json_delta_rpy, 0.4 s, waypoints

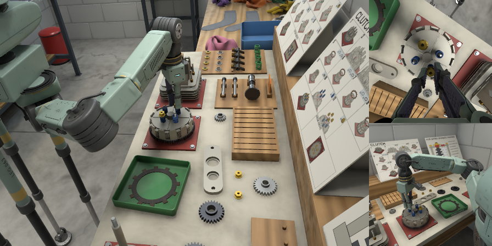R 620 121 117, -1 0 -100, -50 86 0, 16. Base. Camera 831 -716 691, -18 77 -61, 98 16 -9

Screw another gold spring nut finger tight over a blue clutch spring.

{"arm": {"position": {"x": 0.3, "y": 0.7, "z": 0.5}, "rotation": {"roll": 0.0, "pitch": 0.0, "yaw": -31.1}, "grip": 0.00}, "base": {"forward": -0.3, "left": 0.0, "turn_left": 0.0}}
